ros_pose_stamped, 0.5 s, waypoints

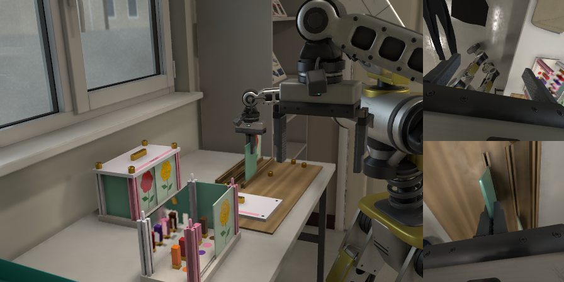R 170 -610 135, 1 -1 -100, 74 -67 1, 3. L 380 300 413, 0 0 -100, 71 -71 0, 110. Base. Camera 686 859 626, -23 -93 -28, -97 25 -4
right_pose: {position: {x: 0.1699, y: -0.6104, z: 0.1352}, orientation: {x: 0.915, y: 0.404, z: 0.003, w: 0.005}}
right_gripper: {position: 0.0034}
left_pose: {position: {x: 0.3796, y: 0.3004, z: 0.4133}, orientation: {x: -0.923, y: -0.384, z: 0.001, w: 0.001}}
left_gripper: {position: 0.1100}
base: {forward: 0.0000, left: 0.0000, turn_left: 0.000}

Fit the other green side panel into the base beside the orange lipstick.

right_pose: {position: {x: 0.2054, y: -0.5829, z: 0.1878}, orientation: {x: 0.932, y: 0.363, z: 0.004, w: 0.007}}
right_gripper: {position: 0.0000}
left_pose: {position: {x: 0.3795, y: 0.3006, z: 0.4132}, orientation: {x: -0.923, y: -0.384, z: 0.001, w: 0.001}}
base: {forward: -0.0001, left: 0.0000, turn_left: 0.000}
